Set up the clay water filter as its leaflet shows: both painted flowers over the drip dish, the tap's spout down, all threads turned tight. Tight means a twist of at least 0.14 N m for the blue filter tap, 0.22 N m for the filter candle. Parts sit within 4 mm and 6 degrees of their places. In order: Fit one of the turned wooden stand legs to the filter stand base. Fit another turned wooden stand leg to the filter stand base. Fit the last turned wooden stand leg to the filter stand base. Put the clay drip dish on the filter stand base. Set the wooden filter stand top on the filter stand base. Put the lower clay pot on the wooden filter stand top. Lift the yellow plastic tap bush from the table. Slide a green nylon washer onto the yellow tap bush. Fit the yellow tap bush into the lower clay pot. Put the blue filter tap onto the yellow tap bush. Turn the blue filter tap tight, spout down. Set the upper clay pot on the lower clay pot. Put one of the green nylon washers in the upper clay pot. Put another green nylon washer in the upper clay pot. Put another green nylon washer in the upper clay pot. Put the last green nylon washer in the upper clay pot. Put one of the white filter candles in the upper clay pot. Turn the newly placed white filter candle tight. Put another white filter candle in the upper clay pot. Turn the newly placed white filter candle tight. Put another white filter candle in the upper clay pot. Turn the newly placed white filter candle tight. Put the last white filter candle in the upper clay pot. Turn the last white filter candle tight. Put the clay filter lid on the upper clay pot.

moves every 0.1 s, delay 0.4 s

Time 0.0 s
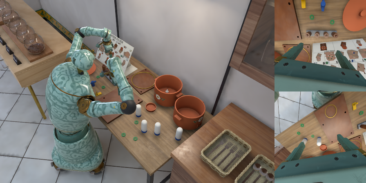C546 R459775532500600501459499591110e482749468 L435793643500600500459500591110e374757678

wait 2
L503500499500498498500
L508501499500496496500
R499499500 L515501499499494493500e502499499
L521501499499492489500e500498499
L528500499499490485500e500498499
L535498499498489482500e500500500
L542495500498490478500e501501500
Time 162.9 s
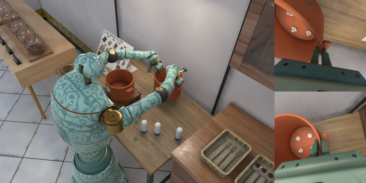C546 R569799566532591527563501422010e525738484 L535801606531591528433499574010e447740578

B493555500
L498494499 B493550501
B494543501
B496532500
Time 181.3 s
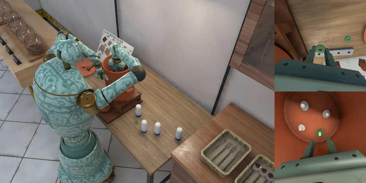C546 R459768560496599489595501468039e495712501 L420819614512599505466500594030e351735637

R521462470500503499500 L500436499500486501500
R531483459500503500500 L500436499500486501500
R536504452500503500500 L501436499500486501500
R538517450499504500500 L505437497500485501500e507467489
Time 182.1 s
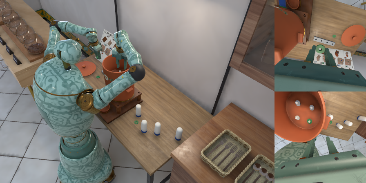C546 R473743542496599491593500464039e498701476 L420766614509599508432500573030e347712632

R519554476499504499500 L553484467501486499500
R509560487500504499500 L552485467500486499500
R502563495500504500500 L550487467500487499500
R500565498500504500500 L545500471500488498500
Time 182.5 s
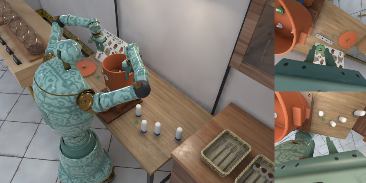C546 R488754523495599491591501458039e503711455 L433749606506599509417500556030e366700625

R500564499500504500500 L537516477501489498500
R499563501501504500500 L521533487
R499564501501504499500 L507545495500498499500
R499564501501504499500 L500551500
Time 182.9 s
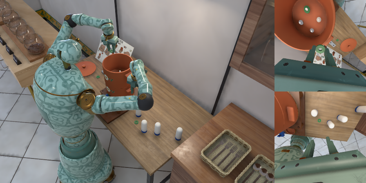C546 R492781518495599490588500453039e506725452 L455743592504599511408499539030e388696613

R499564500500503500500 L499550501
R499561500501503500500 L500542500
R500557500501503499500 L500533499
R500547500501503499500e499522510 L499519499
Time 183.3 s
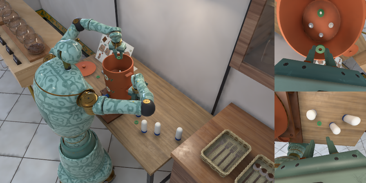C546 R492808518494599490585500448039e508738455 L462758587504599512405500531030e396705614

R499536500
R499519500501501500500
R500506500
hold
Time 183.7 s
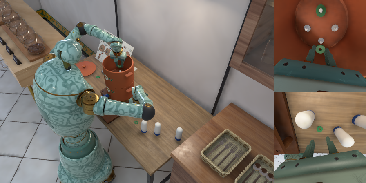C546 R493833518494599490583500444039e508750459 L462775587504599512405500531030e398712617

hold
hold
hold
R499499500
